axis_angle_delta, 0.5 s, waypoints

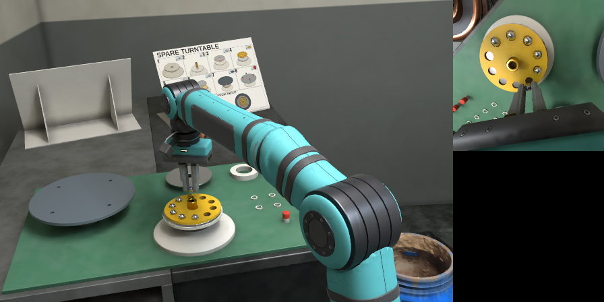R 774 115 112, 1 0 -100, 59 80 0, 14. Camera -316 416 701, 86 -31 -41, -37 -93 -5

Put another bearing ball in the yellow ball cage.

position: 0.0 0.6 -1.8; rotation: 0.66 0.01 -0.75 0.4; gripper: 0.0
